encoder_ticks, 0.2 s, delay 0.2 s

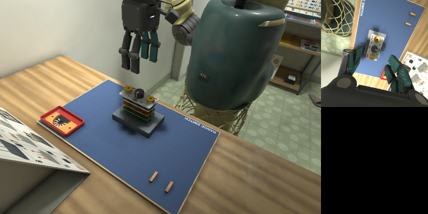R joints 155 18 47 107 -32 -71 132, 600 -2 1042, 1 0 -100, 98 19 1, 70. Torso joints 410. Camera 927 346 1291, -59 -47 -65, -68 73 10
3813,2255,2580,3266,1680,1245,3551,70,410

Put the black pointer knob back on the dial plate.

done
